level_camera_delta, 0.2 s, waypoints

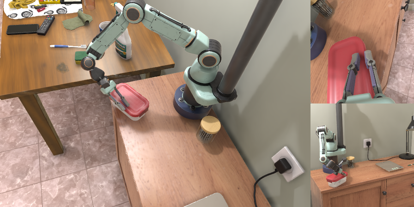R -58 721 538, 66 64 -40, -64 19 -75, 11. Camera 803, 7 79 61, 100 -9 0

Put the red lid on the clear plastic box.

R500501500500500500515
